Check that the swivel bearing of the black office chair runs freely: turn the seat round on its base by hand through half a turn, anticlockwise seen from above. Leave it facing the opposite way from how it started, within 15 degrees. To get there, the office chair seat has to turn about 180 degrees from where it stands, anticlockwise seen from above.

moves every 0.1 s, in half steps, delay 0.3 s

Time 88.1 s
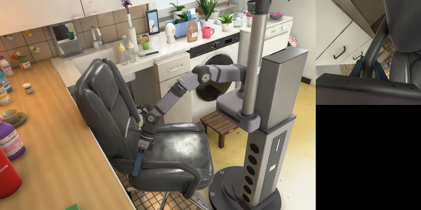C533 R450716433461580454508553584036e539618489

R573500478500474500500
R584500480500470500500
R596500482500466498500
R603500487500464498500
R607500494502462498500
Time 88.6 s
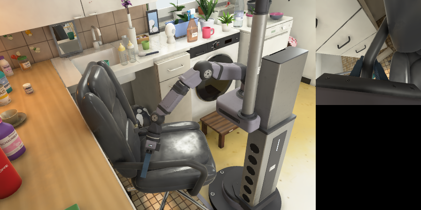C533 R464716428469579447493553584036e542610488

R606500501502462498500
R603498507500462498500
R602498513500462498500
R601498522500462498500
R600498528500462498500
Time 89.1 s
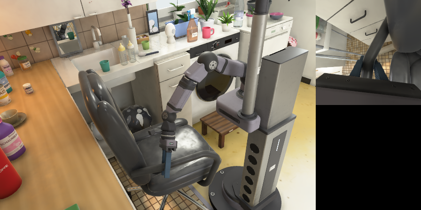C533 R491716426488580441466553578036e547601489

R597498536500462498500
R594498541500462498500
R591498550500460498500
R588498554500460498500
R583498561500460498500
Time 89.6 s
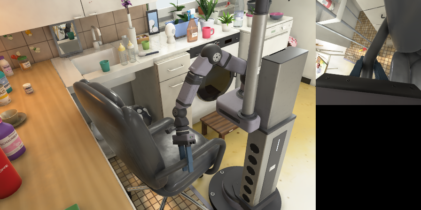C533 R516716432506580440444553564036e551595491

R578498564500462498500
R568496566500464498500
R557496561500466498500
R543496554500472498500
R532496545500476500500
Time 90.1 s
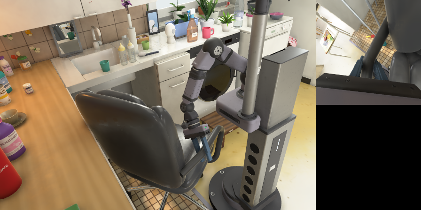C533 R539716447526580446426553542036e553590496

R522496533500482500500
R512496522500486500500
R504496512
hold
hold
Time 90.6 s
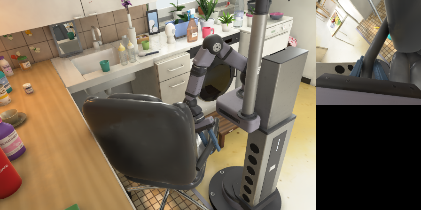C533 R552716460537580453419553525036e554588501

R496496501498496500540
R496496501498496500540
R496496501498496500540
R496496501498496500540
R496496501498496500540
R496498501500496500540
R498502500500498500525
hold
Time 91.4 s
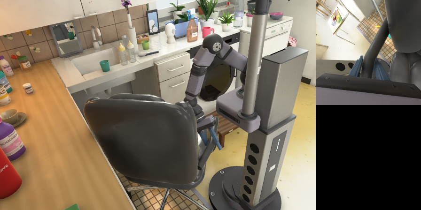C533 R552715461538580453418553523071e554588501

R500496502
R492476512
R483452521
R476432528
R473422533
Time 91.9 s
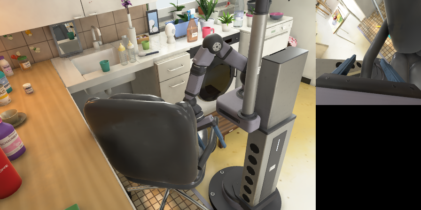C533 R551714462539580454418553523096e555587502

R476430528
R481448521
R490472512
hold
hold
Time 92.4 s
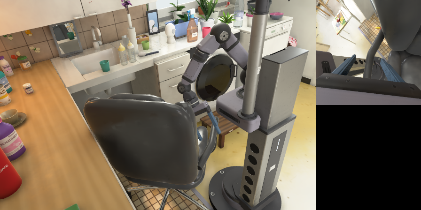C533 R545697469538580453418552523096e563579508

hold
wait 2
R500496500
R500488500e500490500
R500480500e498480498
R500474500e496474499
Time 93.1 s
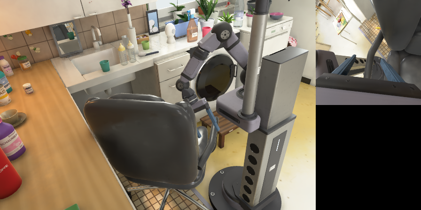C533 R545695470539580454418553523096e565578509

R500470500e498468498
R500462500e500462500
R500454500e502458500
R500448500e506454501
R500450500e504456499
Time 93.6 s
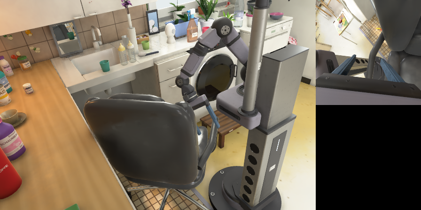C533 R544689470539580454418553522096e565572509

R502456500e502458500
R500460500e500460500
R500458500e500460500
R500458500e500460500
R500460500e498460498
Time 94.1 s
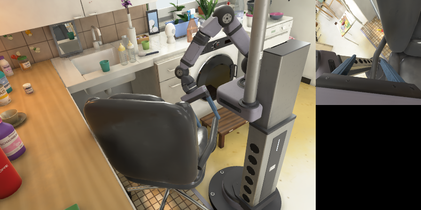C533 R545675470539580454418553523096e566558509

R500460500e498460498
R500458500e500458500
R500458500e498460500
R500462500e498460498
R500458500e498460500
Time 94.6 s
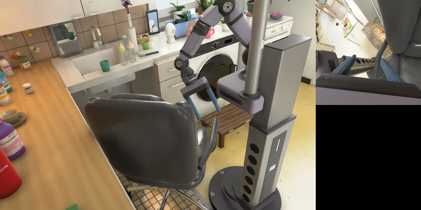C533 R545663470539580454418553522096e566546509

R500458500e498460500
R500456500e500458500
R500458500e498458500
R500458500e498458500
R500456500e500458500
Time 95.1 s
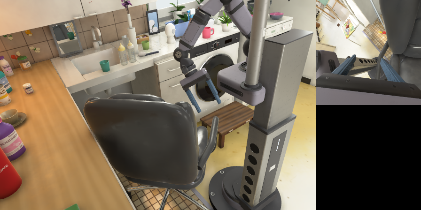C533 R545653470539580454418553522096e566537509

R500458500e500460500
R500458500e500460500
R500462500e498460498
R500462500e498460498
R500460500e498460500
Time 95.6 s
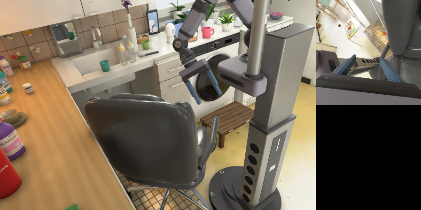C533 R545641470539580454418553522096e566526509

R500456500e500458500
R500456500e500458500
R500456500e500458500
R500460500e498460500
R500460500e498460498
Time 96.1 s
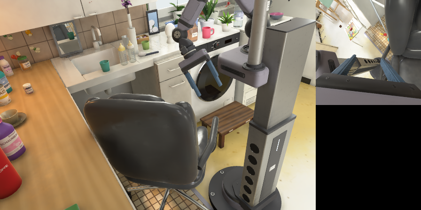C533 R545630470539580454418553523096e566514509

R500458500e500458500
R500458500e500458500
R502464500e496462499
R500472500e489464498
R500478500e492474499
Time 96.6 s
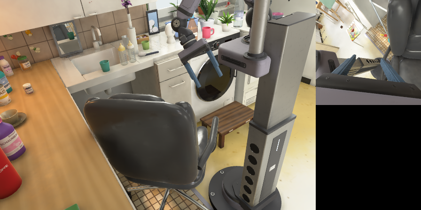C533 R544618470539580454418553523096e566503509

R500486500e498486500
hold
hold
hold
hold
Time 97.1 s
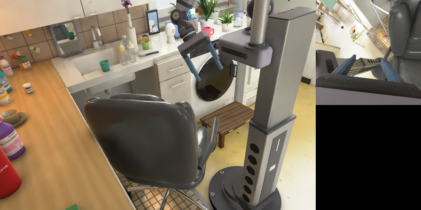C533 R545611470539580454418553522096e565495509

R500516500504498499500
R502534498508494499500
R501554496512492498500
R501572496516490497500
R500590498518490497500
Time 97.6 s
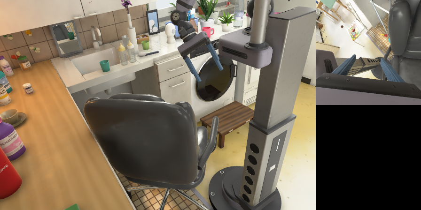C533 R545614470539580456418553523096e564495508

R500604498518490499500
R500610498518492501500
R497610496517494503500
R497608496513496506500
R497608496511496506500
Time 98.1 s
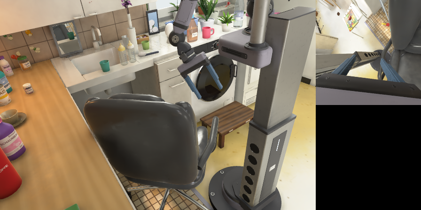C533 R545637469545585472417552523096e551508500

R497608496509498507500
R495610495509498507500
R495610495508500509500
R497606494506500509500
R497594494504500510500
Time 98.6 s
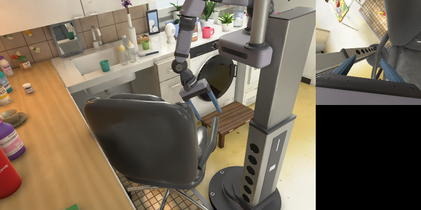C533 R545667468543589484415546525096e540530490

R497580494503500508500
R497560494503500506500
R497542496501500506500
R498522498
hold
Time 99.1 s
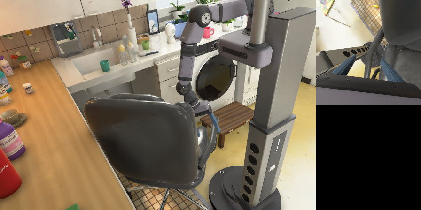C533 R544695466538592489412539527096e537555484

hold
hold
R508518499
R516538497
R522550496
R520556497
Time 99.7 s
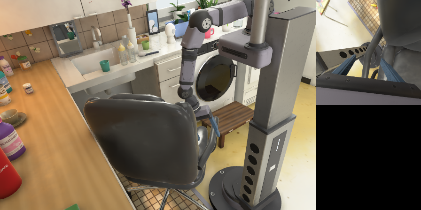C533 R544697466536593489411538527096e537557483

R520554497
R518544497
R513532496
R508524499
R504512499
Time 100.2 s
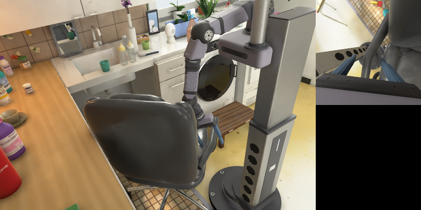C533 R549710465536593489411538527096e539570481

hold
hold
R498500500500498500460
R498500500500498500460
R500500500500500500460
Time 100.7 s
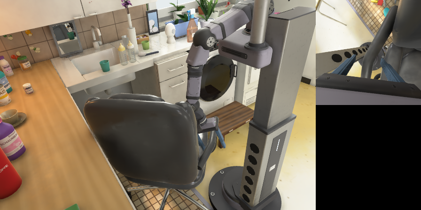C533 R552716465536593489411538527096e541575481

R500500500500500500460
R500500500500500500460
R498500500500500500490
R498500500500498500490
R498500498498498500490
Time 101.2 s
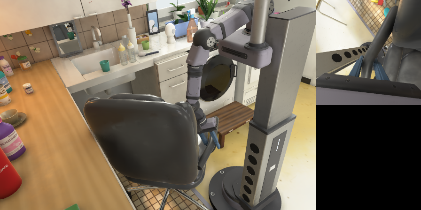C533 R552716465536593489411538527036e541575481

hold
hold
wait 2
R506500509498494500500
R516500522498488500500
R525500540498480500500
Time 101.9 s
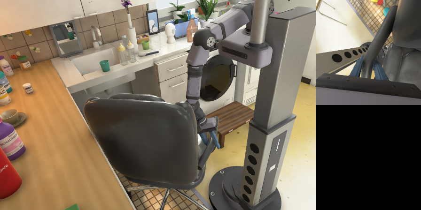C533 R552716465536593489412538527036e541575481

R531500554498476500500
R533500565498472500500
R533500576500468500500
R531498586500464500500
R528498593500462500500
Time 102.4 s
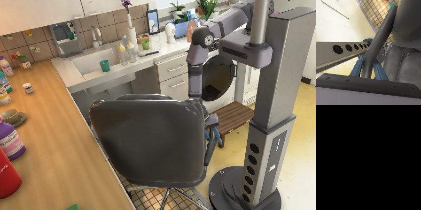C533 R558716476537593495408538513036e539573484

R522498596500462500500
R515498593498464498500
R508498582498468500500
R502498573500472500500
R499498565500474500500
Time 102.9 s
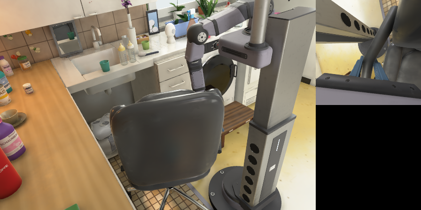C533 R565716501537593507409538484036e535573496

R496498561500476500500
R492498564500474500500
R488498571500472500500
R481498582500468500500
R475498591500464500500
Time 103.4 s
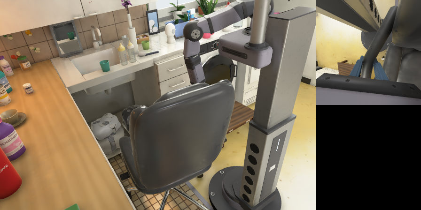C533 R565716519534593515415537463036e533573509

R467498595500462500500
R461498594502462500500
R452498591502462500500
R446498590502460500500
R440498587502460500500
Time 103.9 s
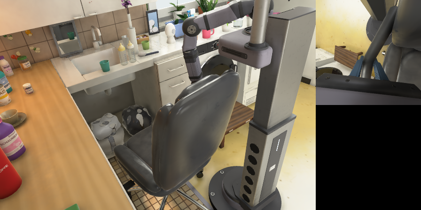C533 R558716543528593524430537439036e534573527

R435498584502462500500
R430498579502460500500
R423498574502460500500
R420500568502460498500
R417500563502462500500
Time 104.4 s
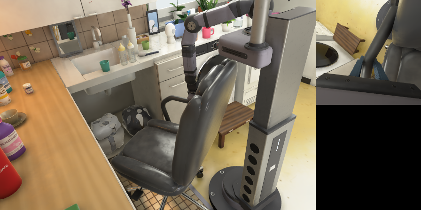C533 R543716566518593532454537419036e538573540

R419500552502464500500
R426500543502468500500
R439500533500474500500
R451500524500478500500
R466500516502484500500
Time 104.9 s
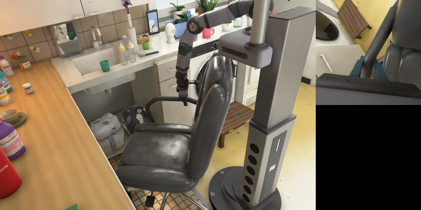C533 R524716580509593536479537410036e541576544

R477500510502488500500
R487500506
hold
hold
hold
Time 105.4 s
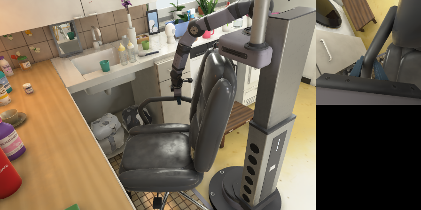C533 R514716585503593537491537408036e542580545

R500500500500498500540
R500500500500498500540
R500500500500498500540
R500500500500498500519
hold
hold
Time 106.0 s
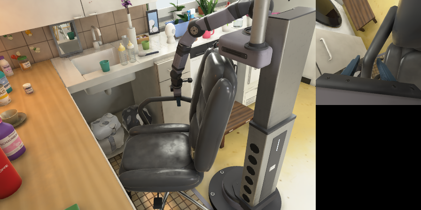C533 R514716585503593537492537408077e542581545

R500490498
R499472494
R498448488
R499428482
R498416478
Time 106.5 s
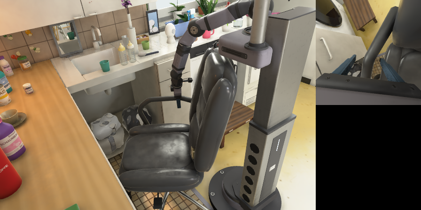C533 R514715585503593537493537407096e542579545

R500414478
R500414478
R500412478
R501422482
R502442486
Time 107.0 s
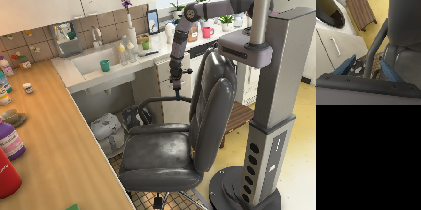C533 R513693580502593537493537407096e537553543

R502464489
hold
R500498500
hold
hold
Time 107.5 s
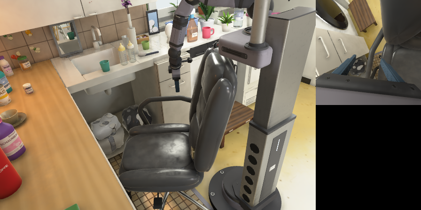C533 R513677576503593537493537407096e538540540

hold
hold
hold
hold
hold
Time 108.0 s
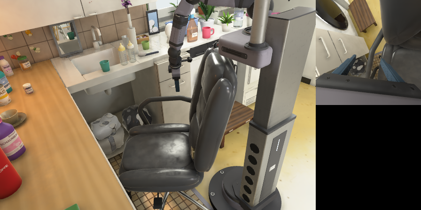C533 R513677576503593537493537407096e538540540

hold
hold
hold
hold
hold
